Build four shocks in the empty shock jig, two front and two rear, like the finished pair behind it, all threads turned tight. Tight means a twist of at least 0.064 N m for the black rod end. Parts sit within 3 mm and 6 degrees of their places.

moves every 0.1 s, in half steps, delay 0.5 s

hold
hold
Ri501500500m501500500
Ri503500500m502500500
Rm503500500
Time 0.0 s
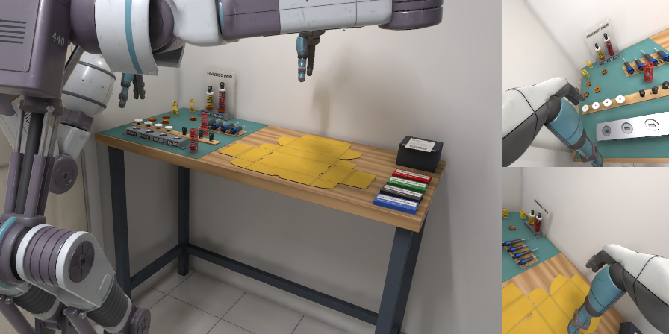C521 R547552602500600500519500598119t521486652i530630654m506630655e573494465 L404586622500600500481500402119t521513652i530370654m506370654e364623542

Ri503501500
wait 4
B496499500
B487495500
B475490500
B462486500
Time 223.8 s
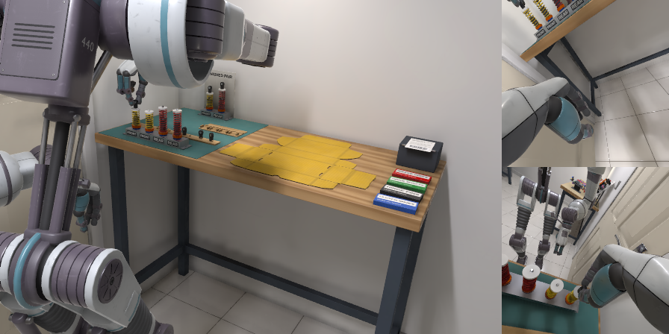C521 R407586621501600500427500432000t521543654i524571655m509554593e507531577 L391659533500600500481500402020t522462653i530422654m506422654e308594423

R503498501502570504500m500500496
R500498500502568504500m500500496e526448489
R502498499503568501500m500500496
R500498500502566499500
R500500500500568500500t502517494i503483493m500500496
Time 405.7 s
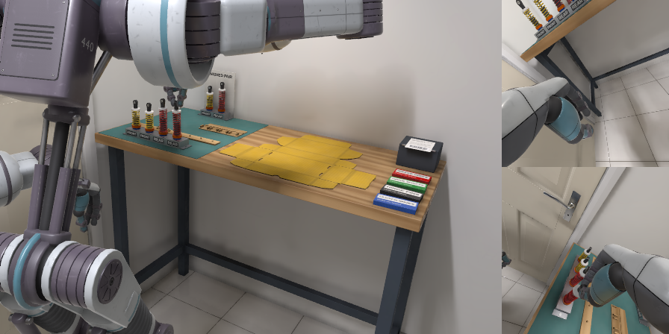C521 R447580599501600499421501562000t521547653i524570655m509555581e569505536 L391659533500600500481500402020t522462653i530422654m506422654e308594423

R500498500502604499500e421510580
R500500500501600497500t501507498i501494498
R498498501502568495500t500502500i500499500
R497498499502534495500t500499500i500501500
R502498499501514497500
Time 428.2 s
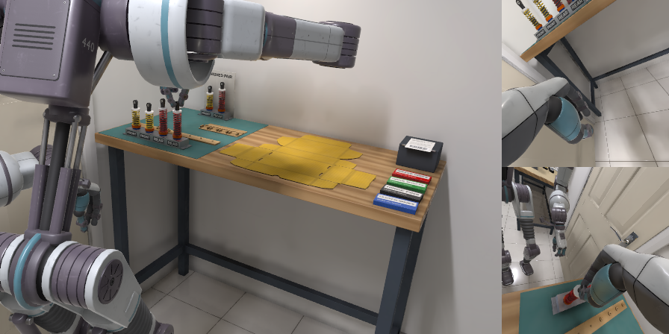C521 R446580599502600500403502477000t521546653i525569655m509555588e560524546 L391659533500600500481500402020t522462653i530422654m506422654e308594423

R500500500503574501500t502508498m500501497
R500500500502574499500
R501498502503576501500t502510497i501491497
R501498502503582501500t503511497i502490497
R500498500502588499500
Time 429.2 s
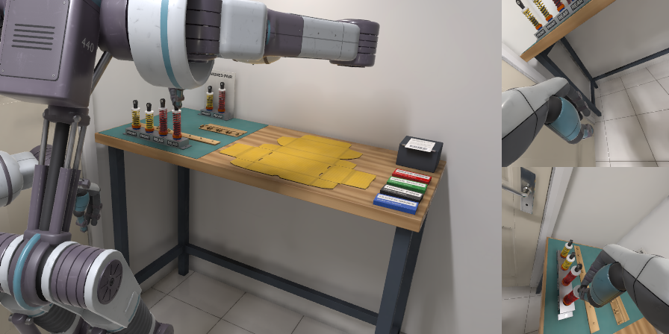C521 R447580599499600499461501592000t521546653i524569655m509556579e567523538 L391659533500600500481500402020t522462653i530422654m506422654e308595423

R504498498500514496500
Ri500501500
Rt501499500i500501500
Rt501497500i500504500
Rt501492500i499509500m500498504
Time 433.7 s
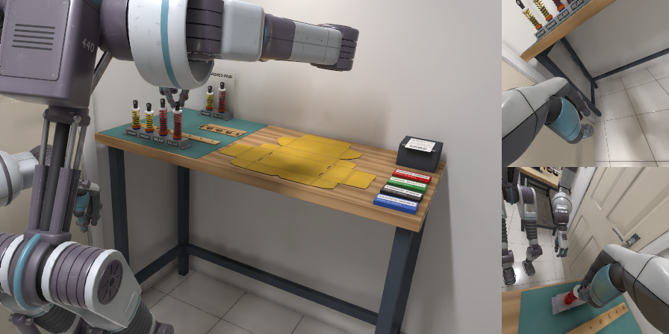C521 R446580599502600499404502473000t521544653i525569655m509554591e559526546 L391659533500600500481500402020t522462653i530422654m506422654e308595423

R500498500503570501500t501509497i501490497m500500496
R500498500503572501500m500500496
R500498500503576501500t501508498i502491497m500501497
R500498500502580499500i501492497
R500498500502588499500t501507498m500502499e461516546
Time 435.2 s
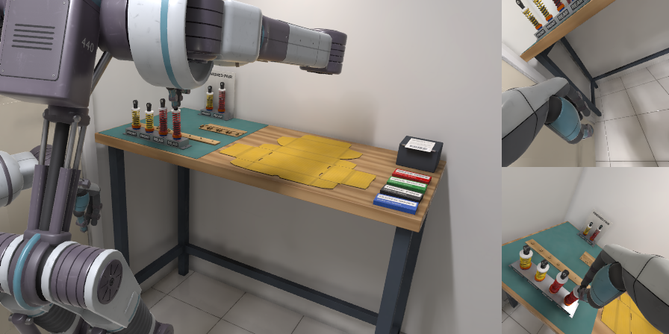C521 R447581599499600499538501592000t522544653i525569655m509556579e551530554 L391659533500600500481500402020t522462653i530422654m506422654e308595423

Rt500493500m500500505
R500500500t500496500m500497507
Rm500500508
R500500500500482500500t500501500
R498500501500442500500m500501505e553480456
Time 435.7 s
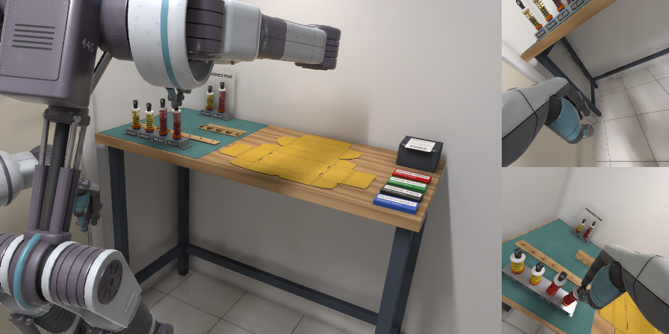C521 R447580599500600500545500590001t521542653i524571655m509556579e548528556 L391659533500600500481500402020t522462653i530422654m506422654e308595423

R500500500501410502500
R502498499501398502500m500500503e588474418
R501502497499400503500
R500498500499408503500m500500502
R498498501500414504500e540480451
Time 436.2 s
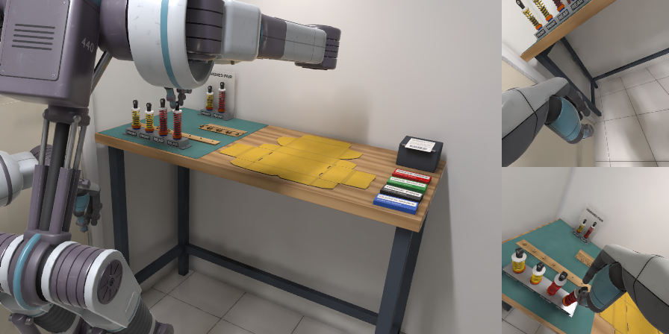C521 R447580600501600500540500591011t521536653i524579655m509554588e549528556 L391659533500600500481500402020t522462653i530422654m506422654e308595423

R498500501500420504500e528466467
R500498500499426503500
R500498500499430503500
R500502500497432503500
R499500503497432503500
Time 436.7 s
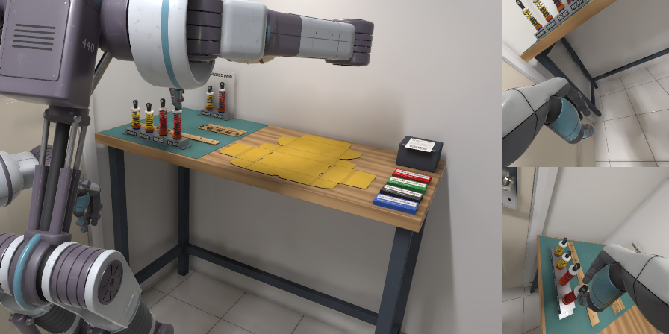C521 R447580599502600500459501591010t522536653i524580655m509554592e566522539 L391659533500600500481500402020t522462653i530422654m506422654e308595423

R498500501498430501500e481540521
R498500501498424501500e469564530
R497502499498416501500
R497500499498406501500
R497498499497400499500
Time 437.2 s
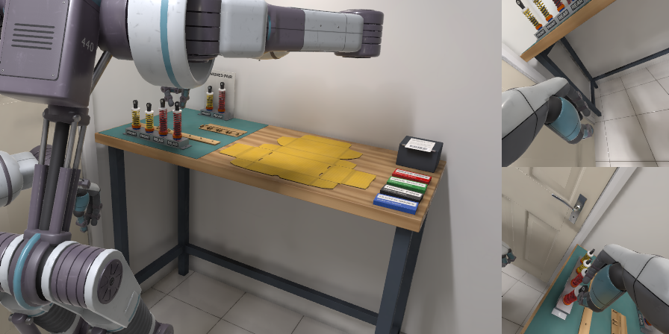C521 R447580599501600501411501546010t522536653i524580655m509554593e569517535 L391659533500600500481500402020t522462653i530422654m506422654e308594423

R497500499497398497500e423506575
R497498499497396499500t500505499i500494499m500500499
R499500498497396499500t500501500i500499500m500501500e414492570
R500498500498396496500t500504500i500496500
R498498501498422496500i500497501m500500501
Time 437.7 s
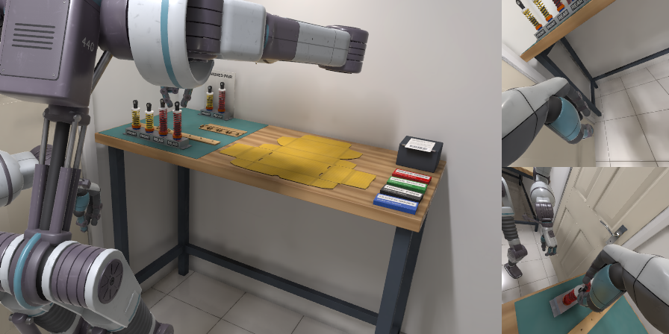C521 R446580599500600501403500475010t522536653i524580655m509554593e561528544 L391659533500600500481500402020t522462653i530422654m506422654e308594423

R497500499498462496500
Rt500503500i501495500
R502500499t500503501i501494500
R500502500500524500500t500503501i501494500e516496491
R498502501500560500500t500504500i501494500
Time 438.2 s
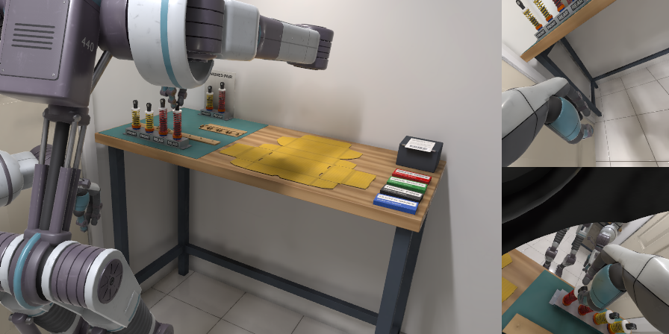C521 R446580599499600501462500407007t522539653i524577655m509555593e541528561 L391659533500600500481500402020t522462653i530422654m506422654e308594423

R501500502500584500500i501495499
R503500501501592502500t502516495i503485494m500500497e574504444
R503500501501588502500t504528489i505474487m500499496
R500500500501578502500t506535485i506468483
R500498500502566504500m500500496e553496450
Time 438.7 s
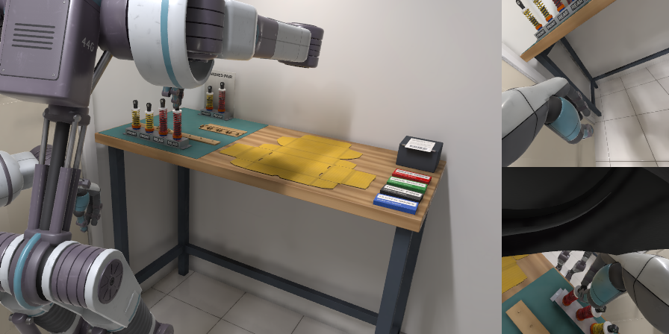C521 R446580598500600500472500404000t522543654i525570656m509554593e538528563 L391659533500600500481500402020t522462653i530422654m506422654e308594423

R500498500502556504500m500500496
R501498502501540502500t509533486m500500496
R500498500501518502500t510532487i506470486m500500496
Rt505516495i503485494m500500499
Rt501500500i500500499m500500502
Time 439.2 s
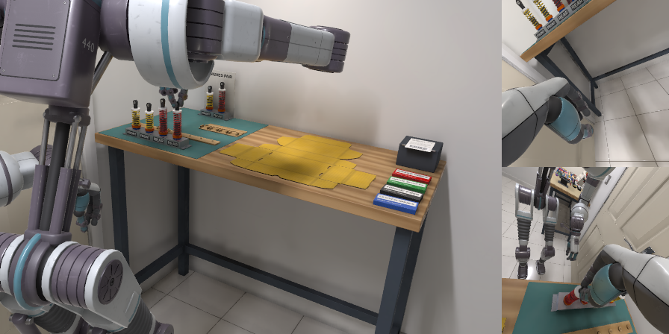C521 R446580599502600499414501449000t518545653i525567655m509553590e554529551 L391659533500600500481500402020t522462653i530422654m506422654e308595423

Rt501499500i499500500
Rt501499500i499500500
Rt501500500i500500499
Rt501499500i500501499
Rt502496500i499506500m500500501
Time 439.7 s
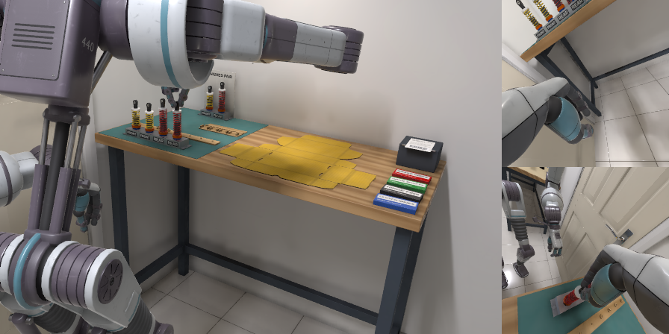C521 R446580599500600500403500474000t517545653i525567655m509554584e560528545 L391659533500600500481500402020t522462653i530422654m506422654e308594423

Rt505492500i499511500m500500503
Rt506491500i498513500
Rt503496500i499507500m500500503
Rt501500500i499502500m500500503
Ri500498500m500501503
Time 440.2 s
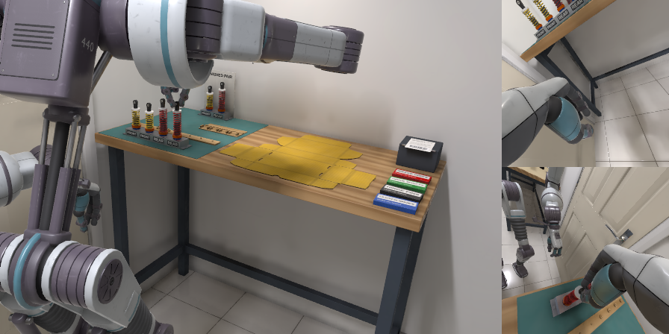C521 R446580599500600500403500475000t516542653i525569654m509554587e560528545 L391659533500600500481500402020t522462653i530422654m506422654e308594423

hold
hold
R500482500
R504464500500502500500t500497500i499503500
R524454501500510500500t500494500i499507500
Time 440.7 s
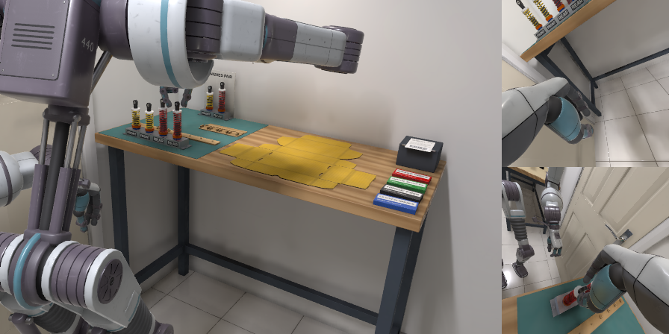C521 R446580599500600500403500475013t521535653i523582655m509553591e560528545 L391659533500600500481500402020t522462653i530422654m506422654e308594423

R548458502500518500500t500492500i499508500e537472463
R575468504500524500500e551472444
R591476506500530500500e557480429
R596482506500532500500e557486423
R594482507500532500500e552486422
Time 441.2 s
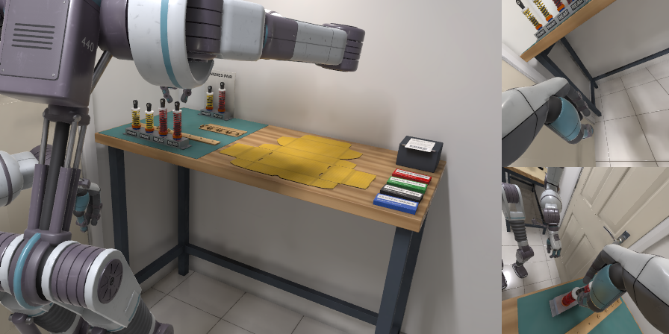C521 R447575599500600500403500476013t521535653i523581655m509555593e561526545 L391659533500600500481500402020t522462653i530422654m506422654e308594423

R584486504500530500500e543488430
R573484504500526500500e534488441
R551490503500518500500
R531494502499510498500
R513498501
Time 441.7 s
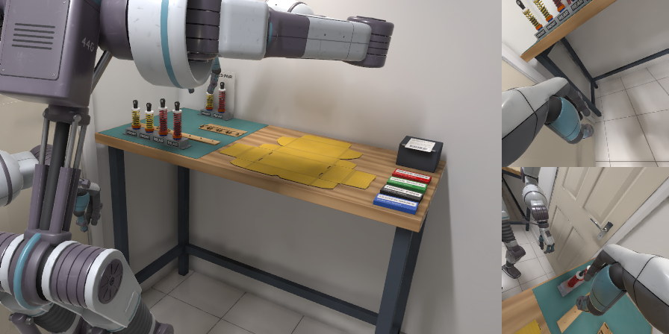C521 R468568600500600500400500501023t521528653i522588655m509555593e573520530 L391659533500600500481500402020t522462653i530422654m506422654e308594423

hold
R501500502500500500500
R500500500
hold
hold
